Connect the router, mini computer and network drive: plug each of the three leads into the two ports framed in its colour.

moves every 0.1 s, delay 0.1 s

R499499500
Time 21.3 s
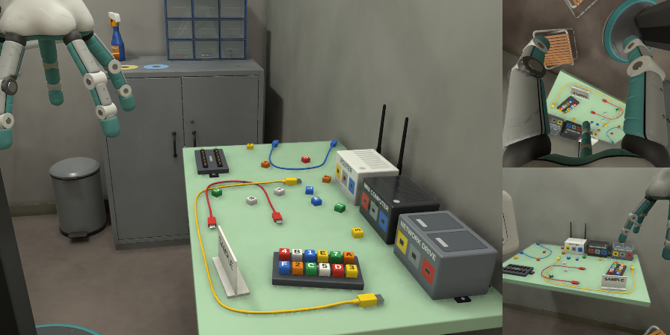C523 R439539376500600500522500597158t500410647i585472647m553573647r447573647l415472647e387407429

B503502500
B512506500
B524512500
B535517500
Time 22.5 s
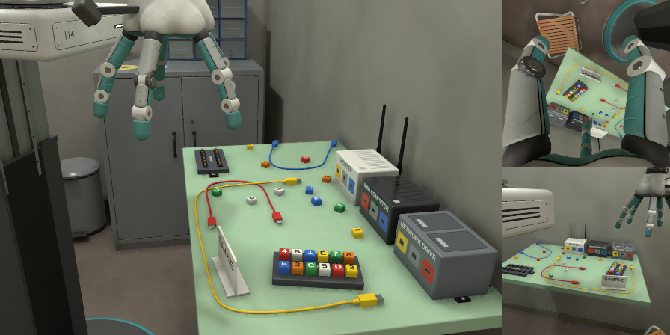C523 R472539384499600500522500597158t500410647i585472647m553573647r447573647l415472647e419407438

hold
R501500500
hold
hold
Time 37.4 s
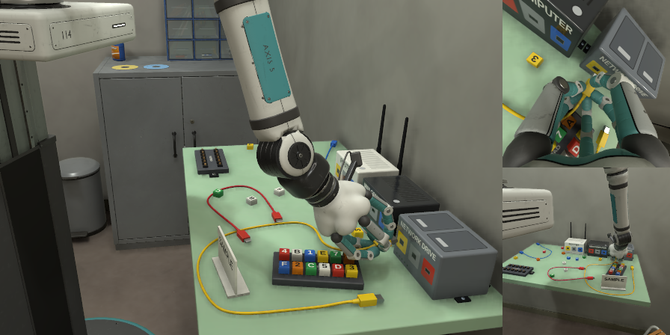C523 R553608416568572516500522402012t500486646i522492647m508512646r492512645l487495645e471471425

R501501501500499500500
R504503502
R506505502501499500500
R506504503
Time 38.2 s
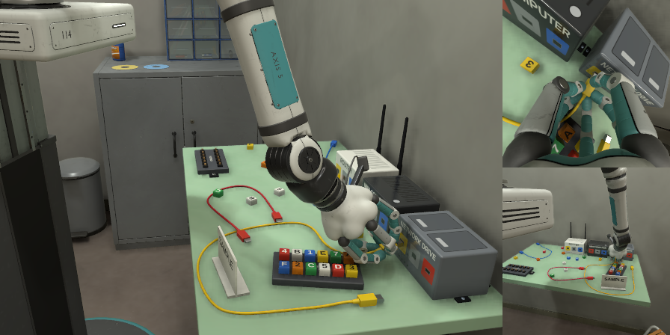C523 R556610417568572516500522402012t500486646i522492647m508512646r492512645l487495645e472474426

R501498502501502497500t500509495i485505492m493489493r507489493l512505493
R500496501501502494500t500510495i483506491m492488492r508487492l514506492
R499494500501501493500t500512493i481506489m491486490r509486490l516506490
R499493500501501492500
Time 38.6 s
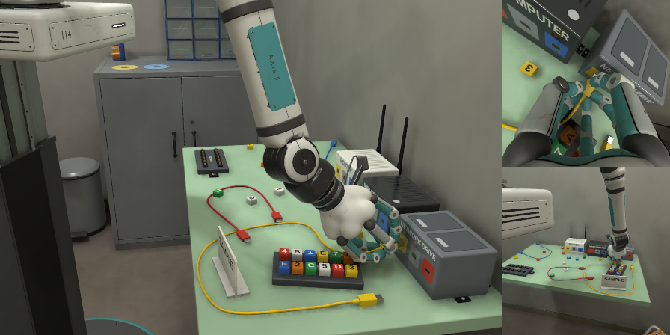C523 R556610418570570514497523403012t500486646i522493647m508512645r492512645l487495645e473474427

R500493500501501493500i486504492l515506491
R501495500500501494500i493502496
R502495500500501496500
R503496501
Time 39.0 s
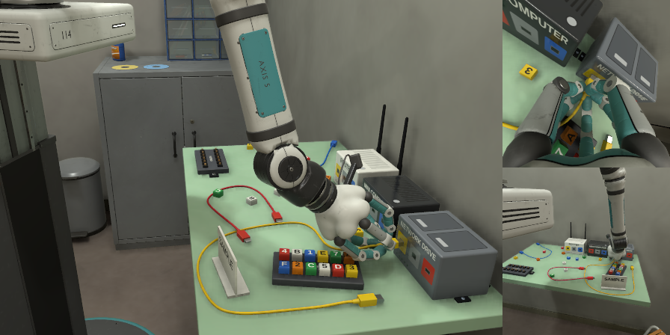C523 R556609418576563514498524403011t500486646i510497640m508511646r493511644l488495644e472475426

R505496501
R506496501
R506495501
R508495501
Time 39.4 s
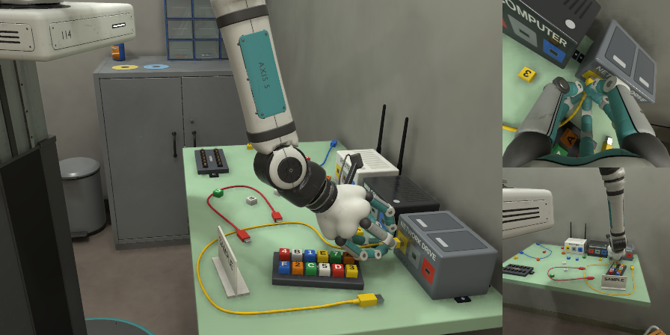C523 R557608418577563513497524403011t500486646i510497640m508512646r493511644l488495644e473475426

R509495501
R510494501
R511494501
R509494501
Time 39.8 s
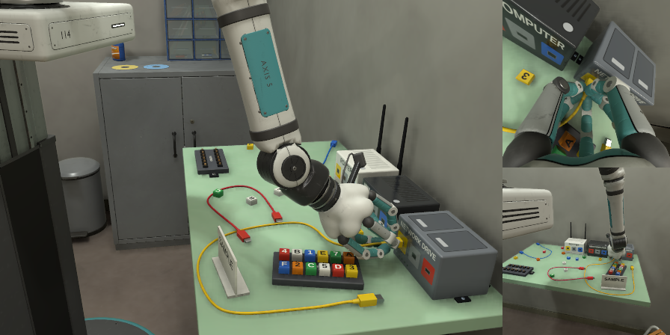C523 R558608418577563513497524403011t500486646i509497640m508512646r493511644l488495644e473475427

R510494501
hold
hold
R508495501
R506495501t500511494i496501498m491487490r508487492
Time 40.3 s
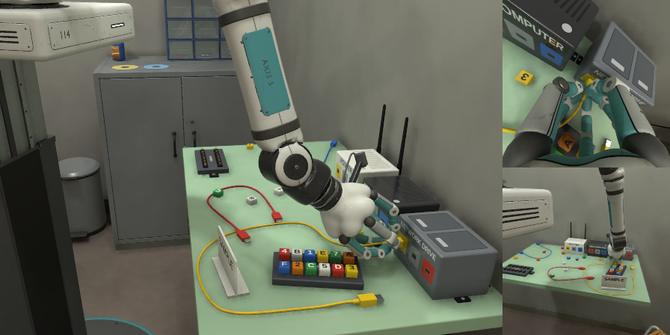C523 R558608418576563513497525403012t500486646i509497640m508512646r493512644l488495644e473475427

R503496500t500505496i502499501m495492494r504493495l507503495
R501497500t500493500i512496505m503504499r496504500l494499500
R498498500t500485500i519494506m509512500r490512502l484496502
R496498500t500484501i517495506m510513501r489513503l483496503
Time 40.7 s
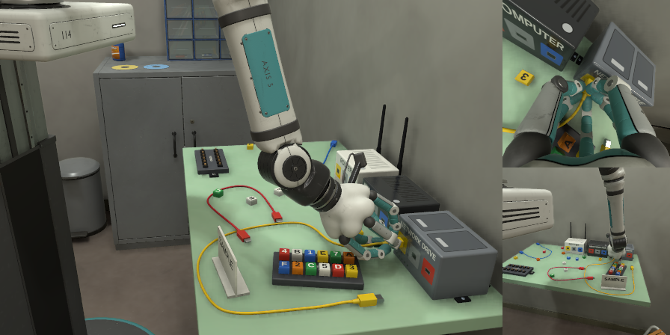C523 R558608418577562514497524403016t500483645i515495642m509514645r491513644l486495644e473475427

R493497499500500500500r491512503l486496503
R491493498499501502500t500496501m503504501r496505501l494498501
R489486498498502504500i502499500r499501500l499499500
R487481499497502506500
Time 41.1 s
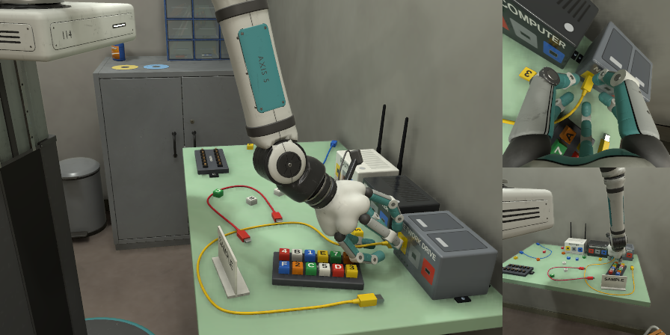C523 R556606418576564512496523403045t500470647i528491647m518525646r482525647l471491647e472473427

R485478500497502507500
R481478501497503509500
R474482505497503511500
R467487510497502512500
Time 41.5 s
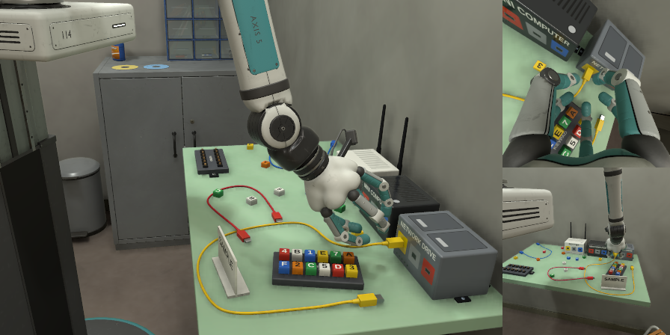C523 R548597417568573506490518402045t500470647i529491646m518524646r482525647l471490647e470460429

R460494515498502514500
R455498518498502515500
R452500519498501515500
R451502521499500516500
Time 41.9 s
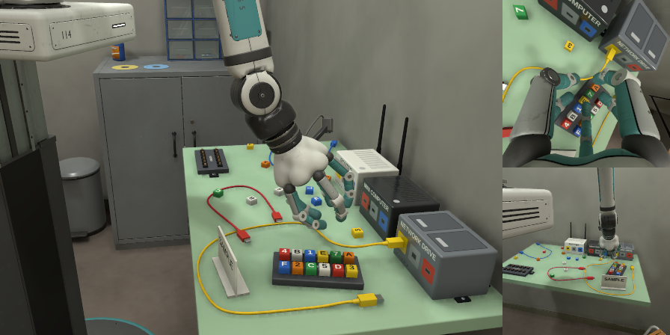C523 R530596424552585501484511402045t500470647i529491646m518524646r482525647l471490647e466447434

R450503521499499516500
R450503521499499516500
R452505520498499516500
R456507518498499516500
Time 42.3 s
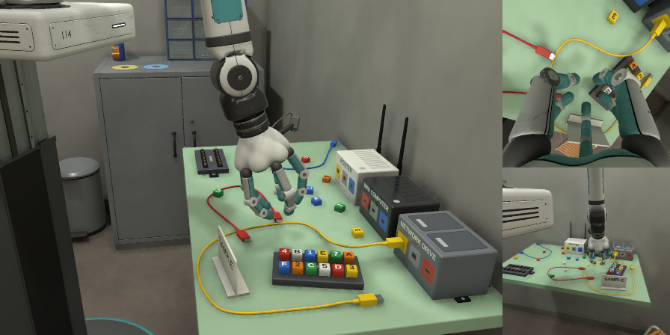C523 R508597433531595500483505402045t500470647i529491646m518524646r482525647l471490647e464440440

R465512515498499515500
R475516511498498513500
R483518507498499511500
R490517504498499508500
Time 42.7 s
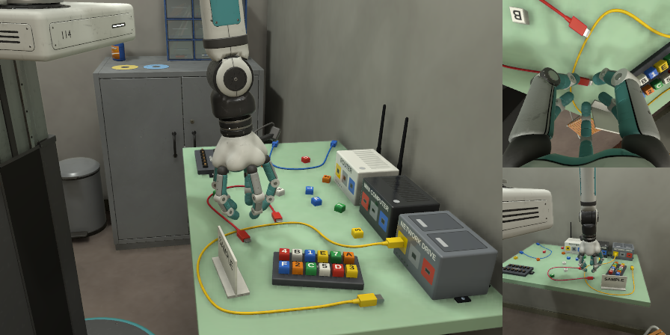C523 R494603438510599497484499401045t500470647i529491646m518524646r482525647l471490647e466440445

R495513502499500505500
R498508501499500503500
R498504500
R499502499
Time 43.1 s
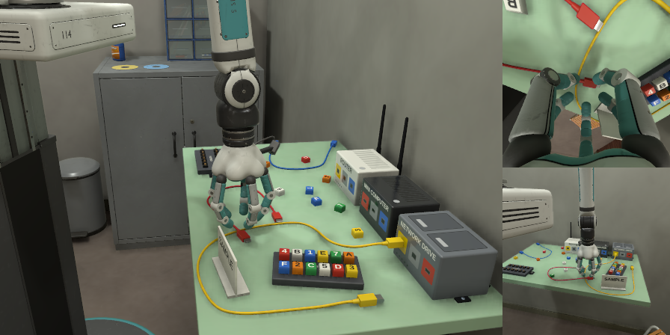C523 R492608439503600495485495401045t500470647i529491646m518524646r482525647l471490647e470446447

hold
hold
hold
R499501500
R499505500
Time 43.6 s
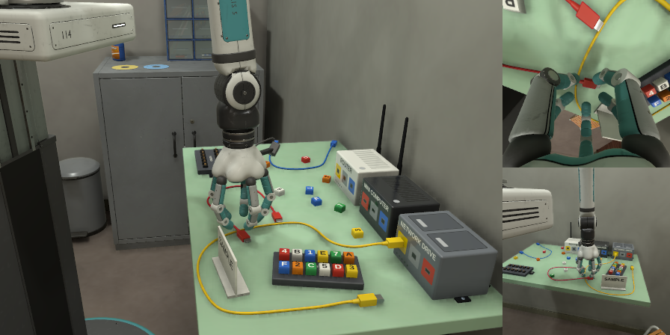C523 R493609439503600495485495401045t500470647i529491646m518524646r482525647l471490647e470446447

R499509500501500501500
R499512500
R500511499
R499509499500499500500
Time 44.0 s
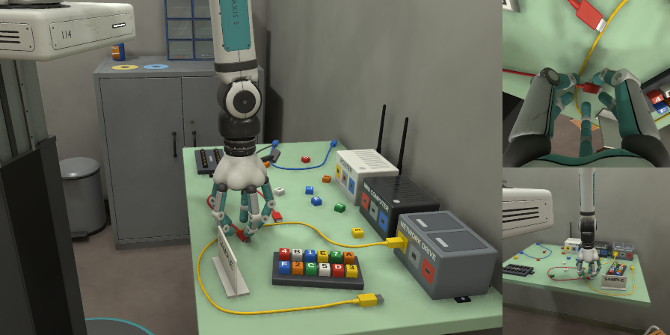C523 R493613439502600496485496401045t500470647i529491646m518524646r482525647l471490647e472450446

R499505500
R499502500t500502500i499500500m499499500r501499500l501501500
R498501500501500500500t500506500i495501500m501500500r503496500l505502500
R498501500t500509500i492503500m501500500r505493500l508503500
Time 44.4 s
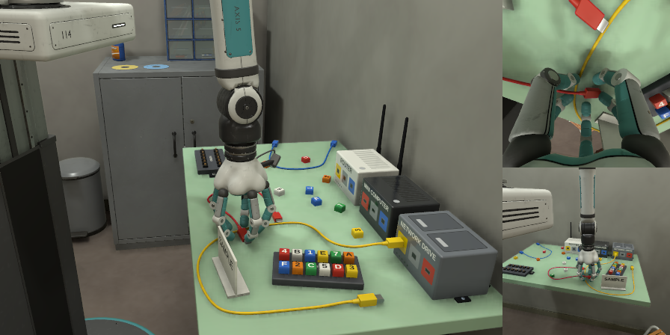C523 R493615439502600496486496401044t500471647i528491646m518525646r482524646l472491647e473452446

Rt500511500i490504500r506491500l510503500
R498501500502500501500i489504500r507491500l511504500
Rt500506500i495502500r503496500l505502500
Rt500504500i495502500m501500501r504495500l505502500
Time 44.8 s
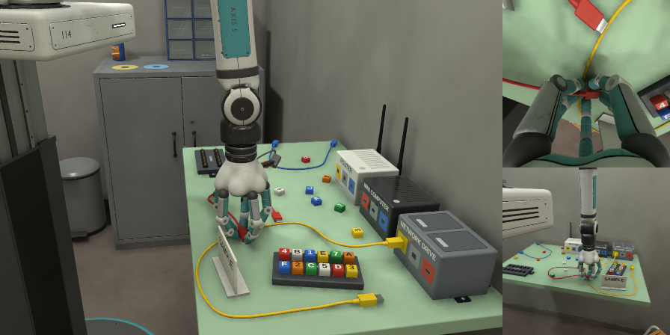C523 R493615439501600497486497401029t500482647i518494647m518525646r489515647l482494647e473453445

Rt500504498i496501498m498497499r503497498l504501498
R498500501501500501500t500506496i491502495m495492497r506492495l509503495
Rt500506497i491503495m494491497r506492495l509503495
Rt500506497i491503495m494491497r506492495l508503496
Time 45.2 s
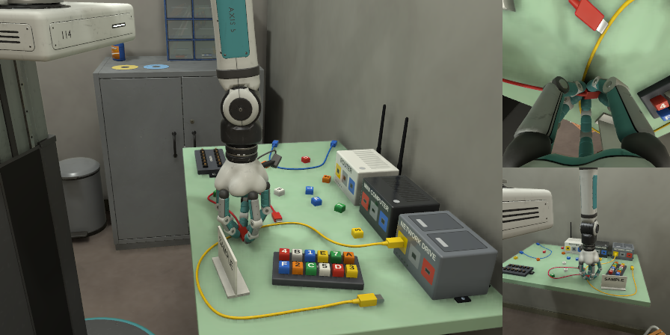C523 R493615439501600498486498401023t500486645i514495646m517524646r491512646l487496645e473453445

R497500500500500499500t500506497i490503495m493491496r507492494l509503495
R497500500499500499500t500507497i489504495m493490496r507491494l510503495
Rt500508496i488504493m492489495r508490493l511503494
Ri487505492m493490495r508489492l512504493
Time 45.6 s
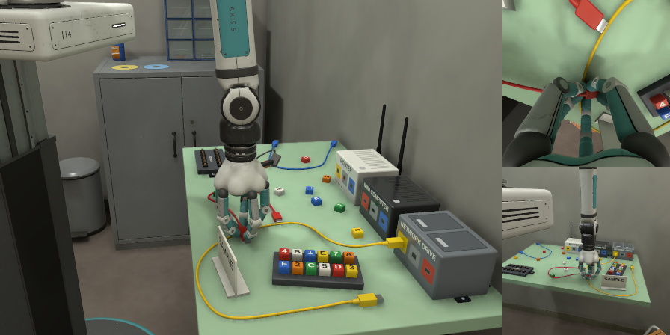C523 R493615439502600497486497401020t500488645i514495646m515521645r491512646l488496645e472452445

Rt500509495i486505491m492489494r509488491l513504492
Ri485505491m492488494r510487491l514504492
Rt500510494i484506490m491487493r510486490l515505491
hold
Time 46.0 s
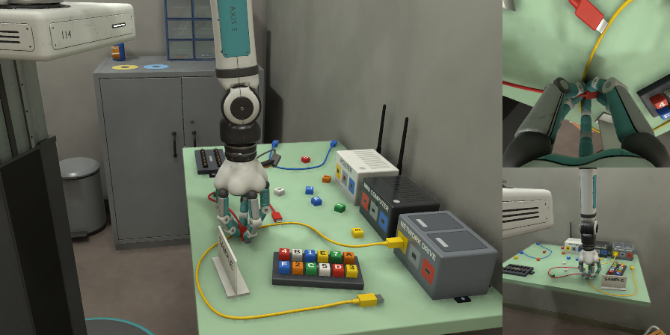C523 R493615439502600497486497401019t500488645i513495646m515521645r491512646l488496645e473452445

hold
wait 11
R498497500
R498492500
R498486500t500508496i486505492m492489495r509488492l511504493
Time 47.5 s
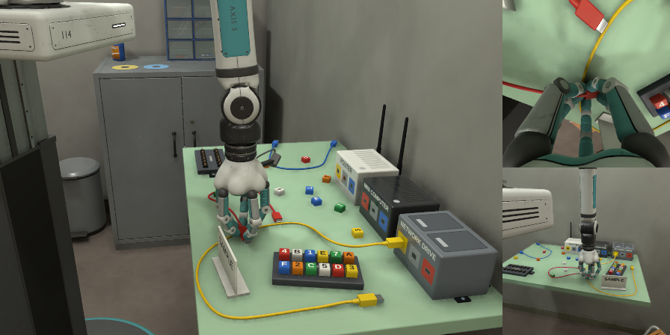C523 R493615439502600497486497401019t500488645i514496646m515521645r491512646l489496645e472452445

R499483500t500506497i489504494m494492496r507490494l509503495
R498485500
R499489500i488504493m494491495
R499494500
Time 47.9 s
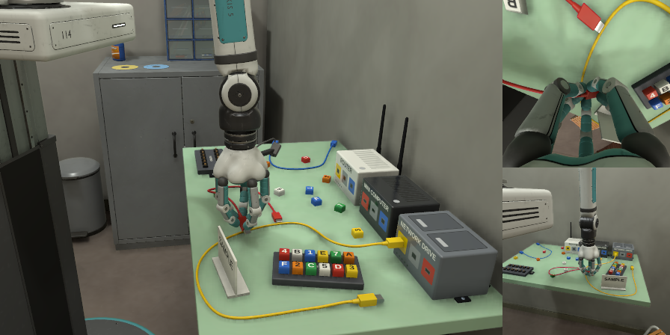C523 R493609439502600497486497401019t500488645i514496646m515521646r491512646l489497645e470446446

hold
hold
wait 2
R500496502500498499500
R501492507500495499500
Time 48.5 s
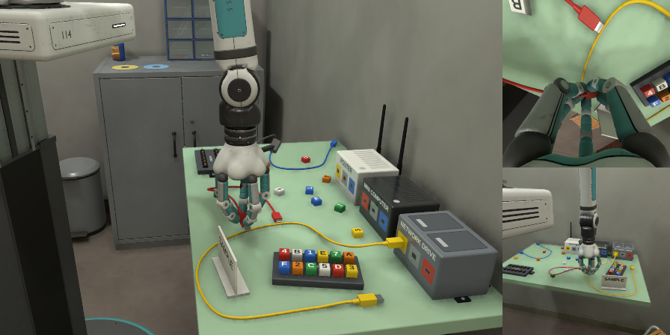C523 R493607439502600497486497401019t500488645i514495646m515521646r491512646l489497645e469445446

R502485515500490498500
R504479521499486496500
R506473526499484494500
R507469528499482493500
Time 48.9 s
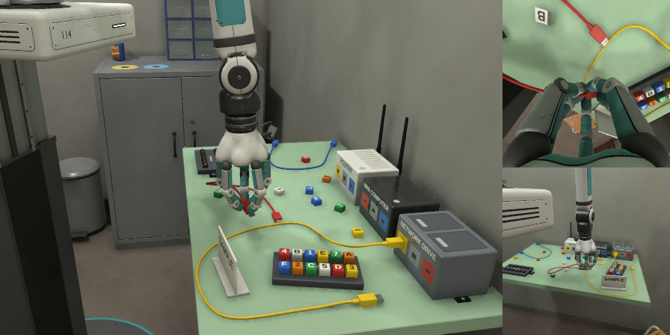C523 R494601445505600497499497400019t500488645i514495646m515521646r491512646l489497645e467440451

R508464526499482492500t500507496i487504493m493490495r508489493l511503494
R509461523499482490500
R510459519499484489500t500509495i485505491m492489493r509487491l512504492
R511458514499485489500t500510494i484505490m491487492r510486490l514504491
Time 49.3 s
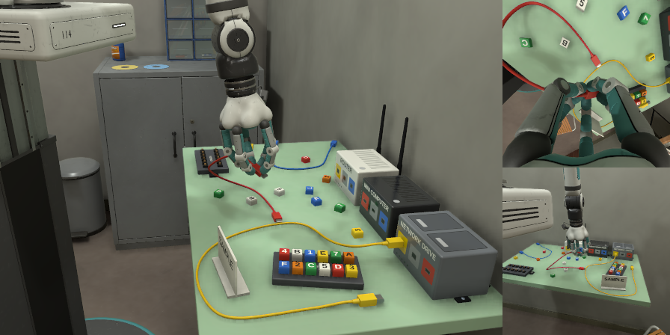C523 R499586457518598498525494404019t500488645i514495646m515521646r491512646l489496645e458427460

R513457508499487488500i483506489r511486489
R515456503499489487500t500509495i485505491m492489493r509487491l512504492
R518457496499490487500t500506497i488504493m494491495r507490493l509503495
R520460490498491488500
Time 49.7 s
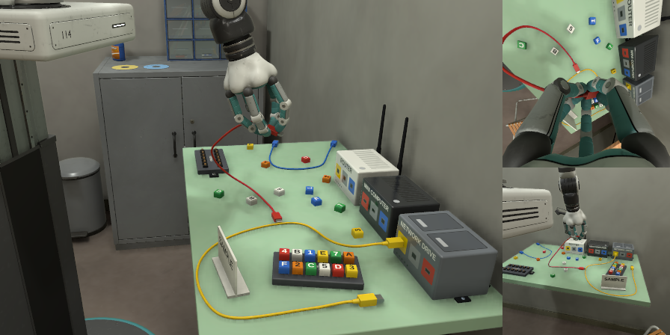C523 R506567461536593502542485411019t500489645i514495646m515521646r491512646l489497645e444415462

R522465483498494489500
R524471477497495489500
R525480471497496490500
R526489467497497492500
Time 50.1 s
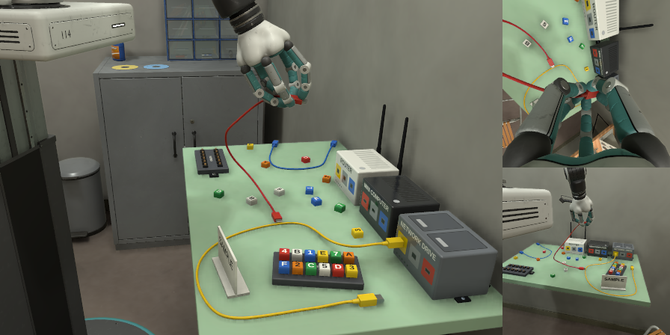C523 R516552455551586503548474416019t500488645i514495646m515521646r491512646l489496645e434409459

R526499463496497494500
R525507462496497496500
R523515463497496497500
R520522464497496497500t500508495i486505492m492490494r509488492l511504493
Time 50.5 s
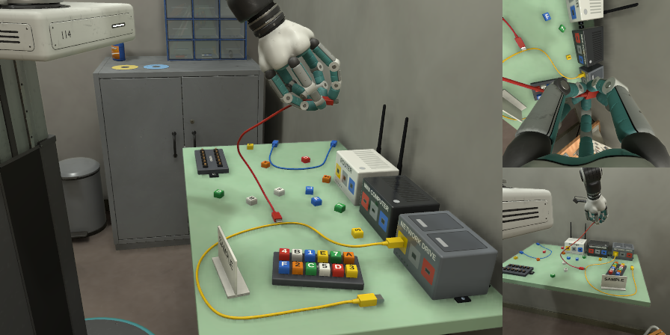C523 R528551440559581502550466420019t500488645i514495646m515521646r491512646l489496645e440413452

R519526465497496497500t500509495i485505491m491488493r510487491l513504492
R518528466498496498500t500510494i484506490r510486490
R516532467498495498500l514504492
R515534469497494498500
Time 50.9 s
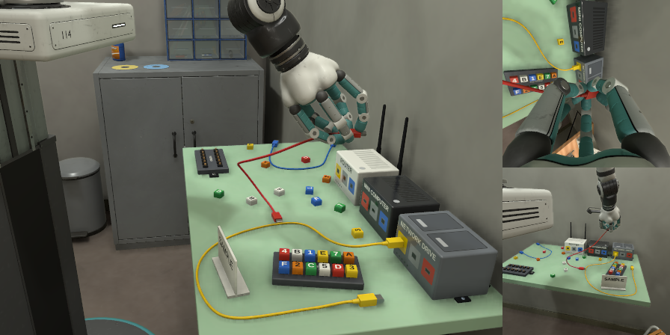C523 R537562425561579503554461425019t500488645i514495646m515521646r491512646l489496645e451424441

R514535471497494497500m491487492l514504491
R514536472498494497500
R513538473498493497500
R512539474497493497500
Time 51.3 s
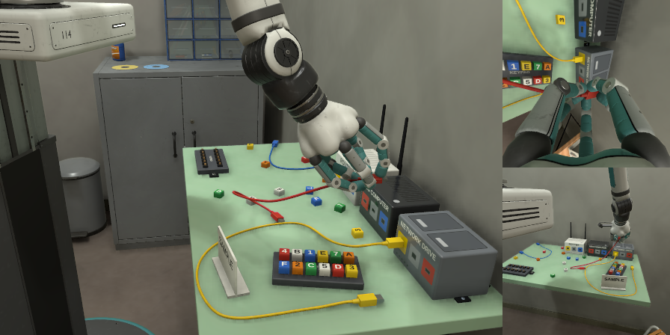C523 R545578412563577506559457432018t500489645i514495646m515521646r491512646l489497645e460440430

R512539474497493496500
R512538475496493496500
R512536478496493495500
R512533482496492495500
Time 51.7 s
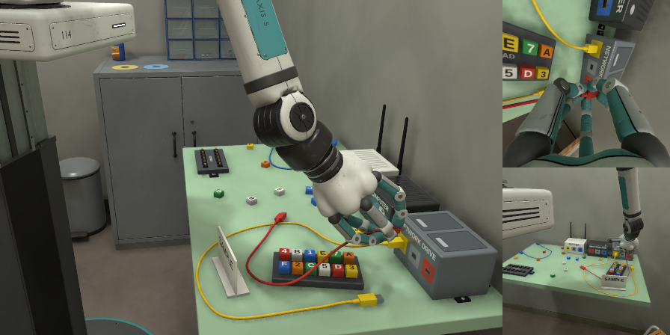C523 R551596401566574510564451441018t500489645i514495646m515521646r491512646l489497645e466460421

R511525487496492495500
R509518492497494496500
R506510497498496497500t500508495i486505491m492489493r509488491l511504493
R503505499498497498500t500506497i488504493m494491495r507490493l509503495
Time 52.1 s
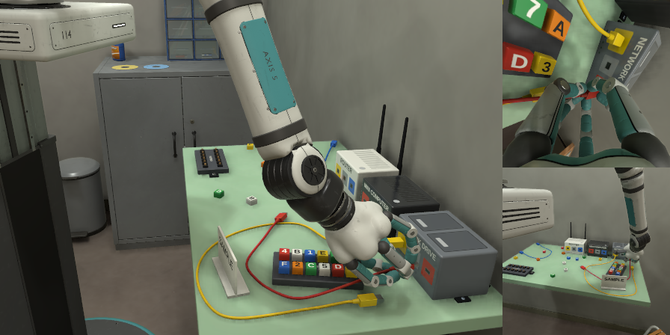C523 R556608395569570514567444451018t500489645i514495646m515521646r491512646l489497645e467477416

R501501500
R500500500m493491495
hold
hold
